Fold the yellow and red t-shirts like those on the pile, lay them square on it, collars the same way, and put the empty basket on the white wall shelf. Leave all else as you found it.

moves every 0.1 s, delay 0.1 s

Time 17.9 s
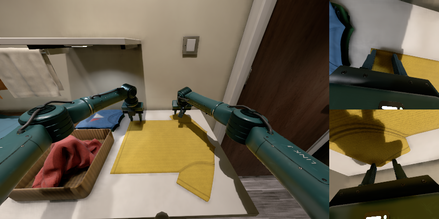C532 R523606410500586552400500499045e554555313 L452606390500597524600500501045e421550309 E499531

R500506501 L499506500
R500505501 L499505501
R500506501 L499506501
R500507501 L499507501
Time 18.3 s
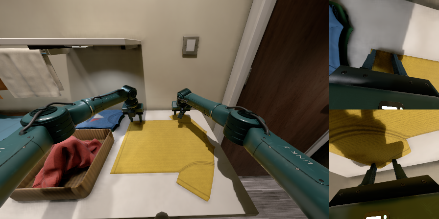C531 R522608410499585552400500499045e552556313 L452608391500597524600500501045e421551309 E499531

hold
hold
R500507501499500500494 L499507501500500500494
R500506501
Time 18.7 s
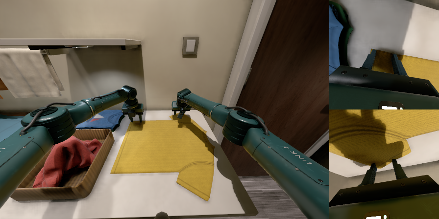C531 R522608411499585552400500499045e552557313 L452608391500597525600500501044e421551310 E499531

hold
hold
R500506500499500500494 L499506500499500500494
hold
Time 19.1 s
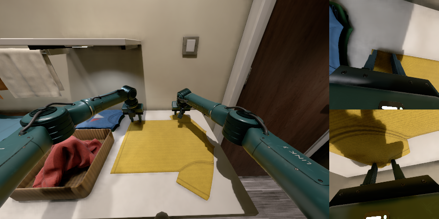C531 R522607411499585552400500499035e551556313 L452608391500597525600500501035e421551310 E499531

hold
hold
R500506500499500500494 L499506500499499500494
R500505500
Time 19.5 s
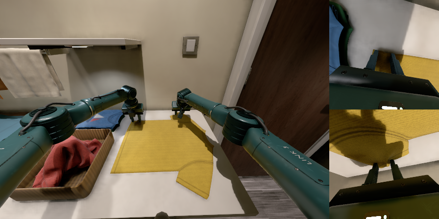C531 R522607411499585552400500498030e552556313 L452608391500597525600500501029e421551309 E499531

hold
hold
R500505500500500500494 L500506500500500500494
hold
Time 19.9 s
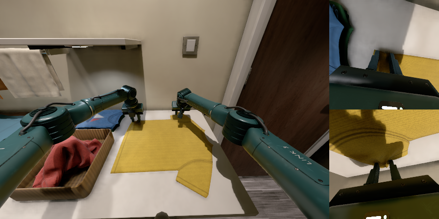C531 R522607411499585552400500498024e552556313 L452608391500597524600500501024e421551309 E499531

hold
hold
R501505500499500500494 L499506500499500500494
hold
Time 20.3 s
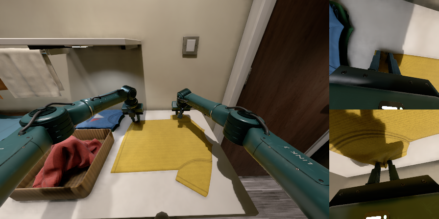C531 R522607411499585553400500498018e552556313 L452608391500597525600500501018e421551309 E499531

hold
hold
R501505500499501500494 L500506500500500501494
hold
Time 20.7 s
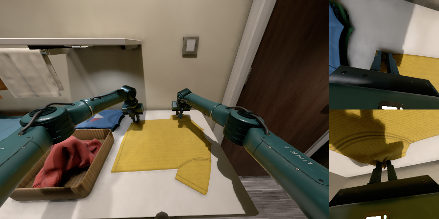C531 R522607411499585552400500498013e552556313 L452608391500597525600500501013e421551309 E499531

L499506501499500500500
hold
R500505500499500499497 L499506500499500500497
L499506500500500500497
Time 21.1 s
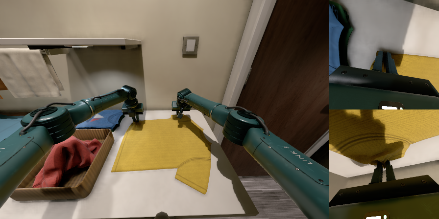C531 R522607411499585552400500499007e552556313 L452608391500597524600500501008e421551310 E499531

hold
R501505500
R501505500499500500495
hold
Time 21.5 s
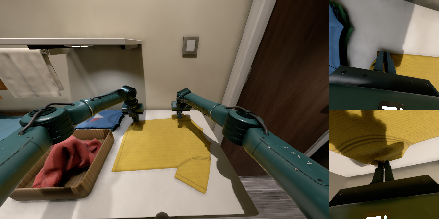C531 R522607411500585552400500499005e552556313 L452608391500597525600500501007e421551309 E499531

hold
hold
hold
hold
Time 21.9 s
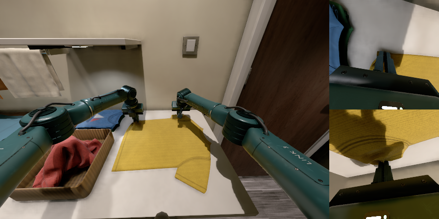C531 R522607411499585552400500499004e552556313 L452608391500597525600499501007e421551309 E499531

hold
hold
hold
hold
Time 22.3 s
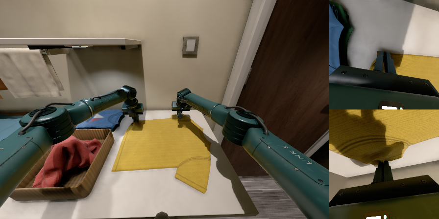C531 R522607411499585552400500499004e552556313 L452608391500597525600499501007e421551309 E499531

hold
hold
hold
hold
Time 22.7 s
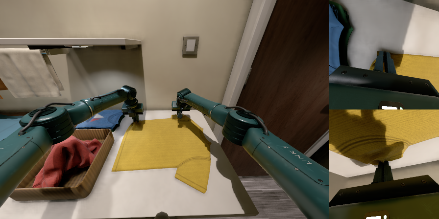C531 R522607411499585552400500499004e552556313 L452608391500597525600499501007e421551309 E499531

hold
hold
hold
hold
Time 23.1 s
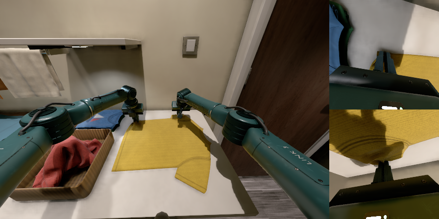C531 R522607411499585552400500499004e551556313 L452608391500597525600499501007e421551309 E499531

hold
hold
hold
hold
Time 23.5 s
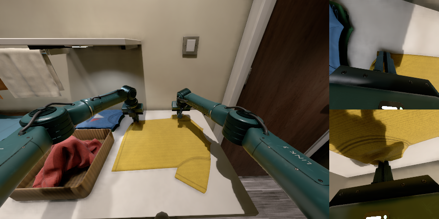C531 R522607411499585552400500499004e551556313 L452608391500597525600499501007e421551309 E499531

hold
hold
hold
hold
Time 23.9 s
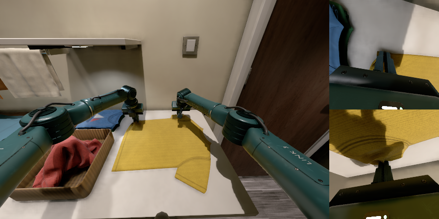C531 R522607411499585552400500499004e551556313 L452608391500597525600499501007e421551309 E499531

hold
hold
hold
hold
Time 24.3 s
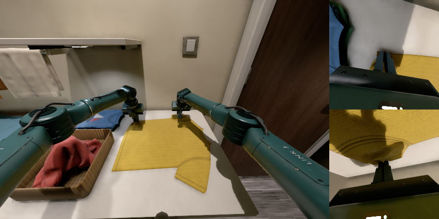C531 R522607411499585552400500499004e551556313 L452608391500597525600499501007e421551309 E499531

hold
hold
hold
hold
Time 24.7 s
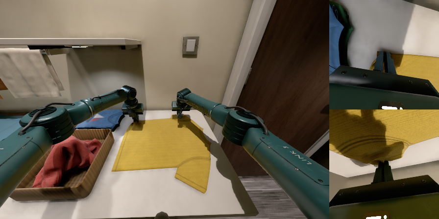C531 R522607411499585552400500499004e551556313 L452608391500597525600499501007e421551309 E499531

hold
hold
hold
hold
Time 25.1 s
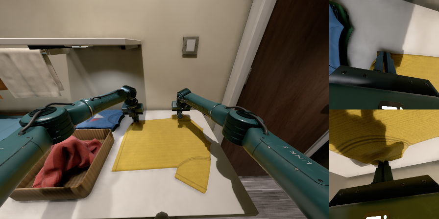C531 R522607411499585552400500499004e551556313 L452608391500597525600499501007e421551309 E499531

hold
hold
hold
hold
